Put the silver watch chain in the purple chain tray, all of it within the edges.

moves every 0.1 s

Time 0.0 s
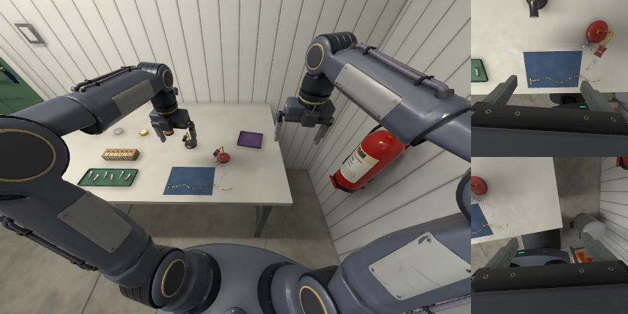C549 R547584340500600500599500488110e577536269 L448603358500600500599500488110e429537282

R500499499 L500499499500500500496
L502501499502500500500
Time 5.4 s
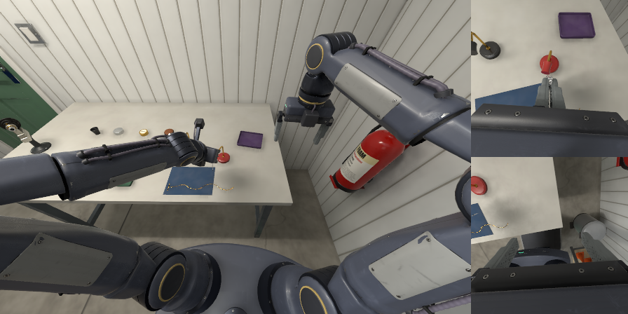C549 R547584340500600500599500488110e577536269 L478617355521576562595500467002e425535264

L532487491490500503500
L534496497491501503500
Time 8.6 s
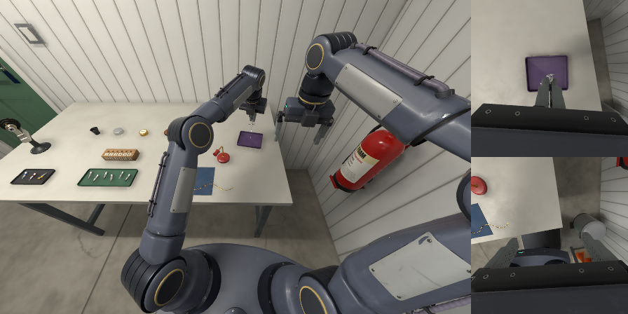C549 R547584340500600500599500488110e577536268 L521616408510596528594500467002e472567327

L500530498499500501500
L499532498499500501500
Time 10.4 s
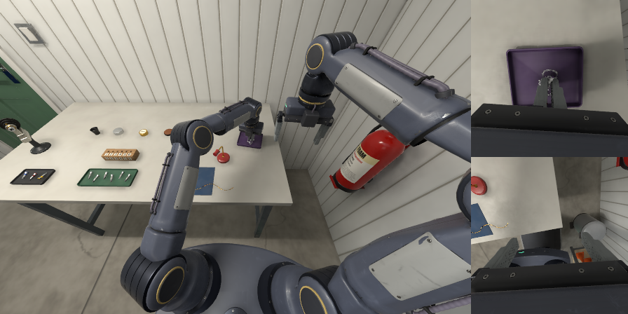C549 R547584340500600500599500488110e577536268 L522646408509597525594500467013e471574331

hold
hold
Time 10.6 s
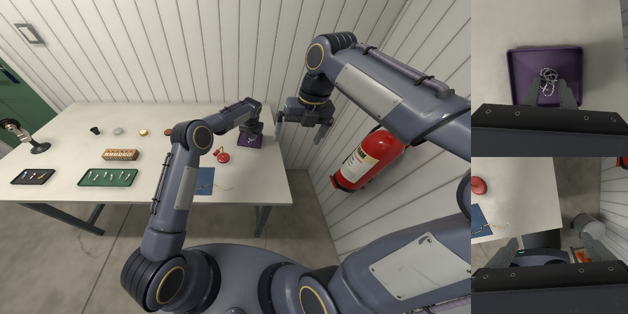C549 R547584340500600500599500488110e577536268 L522646408509597525594500467029e471574331

L500498499
L499492498
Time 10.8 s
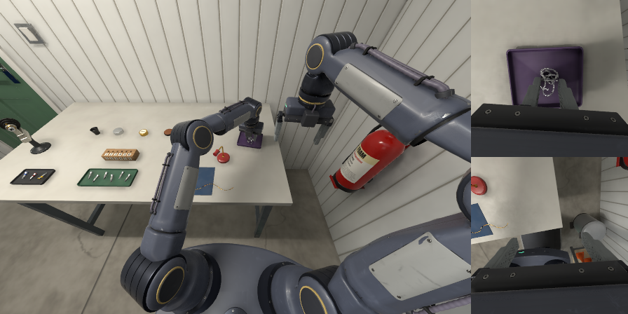C549 R547584340500600500599500488110e577536268 L522645408509597525594500467029e471573331

L499484497
L499474496
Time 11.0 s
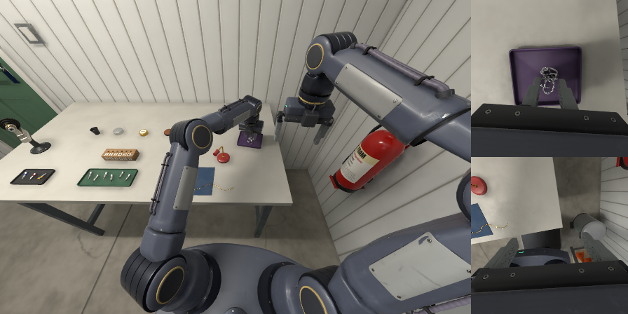C549 R547584340500600500599500488110e577536268 L521642407509597525594500467029e471572330

L498468494
L496465491
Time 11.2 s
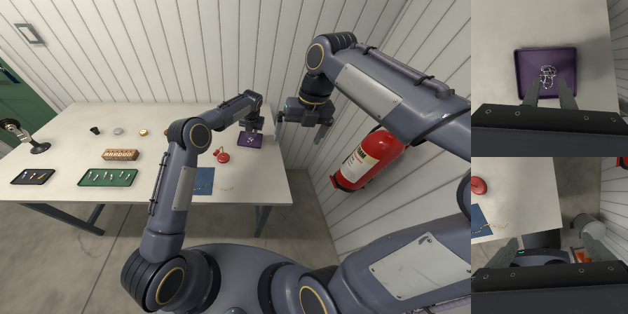C549 R547584340500600500599500488110e577536268 L521635406509596525594500467029e470569329

L495465488
L493466483
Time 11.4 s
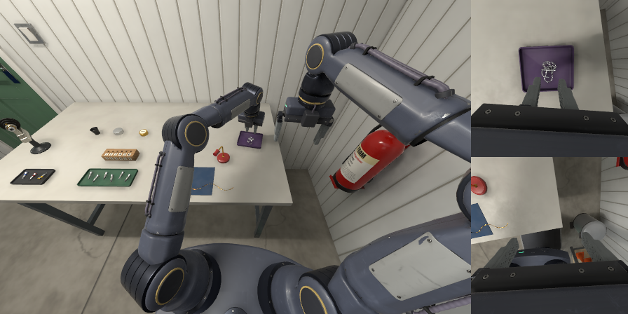C549 R547584340500600500599500488110e577536268 L520628404509596525594500467029e469565326

L490467479
L491475482
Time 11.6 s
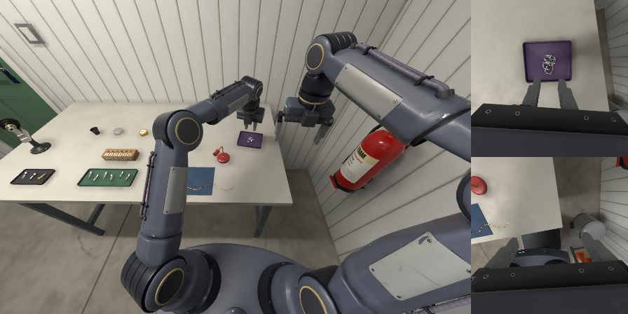C549 R547584340500600500599500488110e577536268 L518620400509596525594500467029e466559322

L494484487
L497492493
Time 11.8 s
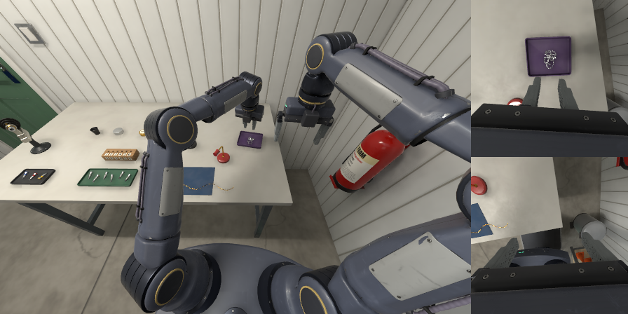C549 R547584340500600500599500488110e577536268 L517617397509596525594500467029e464557320

hold
hold
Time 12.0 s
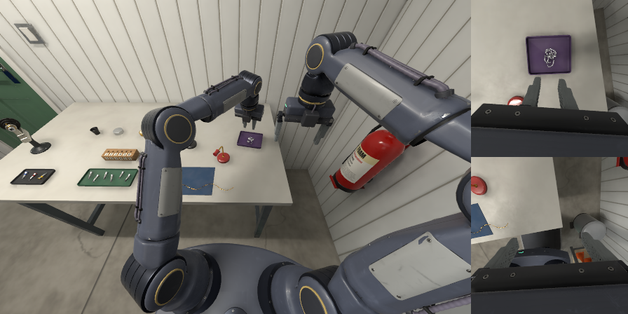C549 R547584340500600500599500488110e577536268 L517616396509596525594500467029e464556320

hold
hold
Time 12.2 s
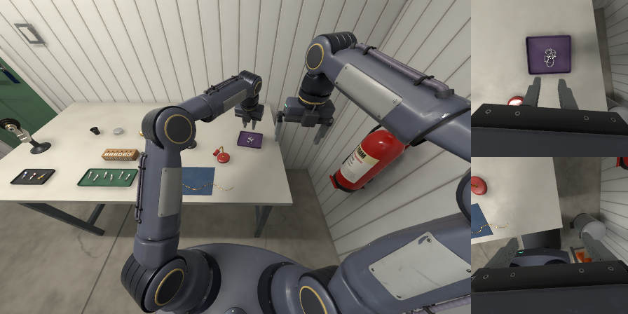C549 R547584340500600500599500488110e577536268 L517616396509597525594500467029e464556320

hold
hold
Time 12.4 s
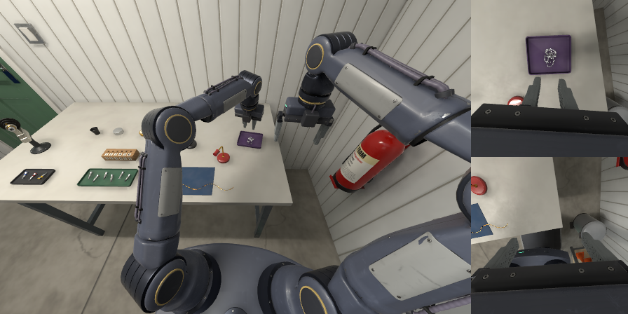C549 R547584340500600500599500488110e577536268 L517616396509597525594500467029e464556320

hold
hold
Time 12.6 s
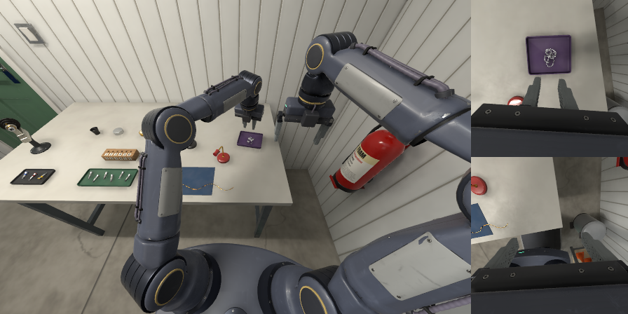C549 R547584340500600500599500488110e577536268 L517616396509597525594500467029e464556320

done
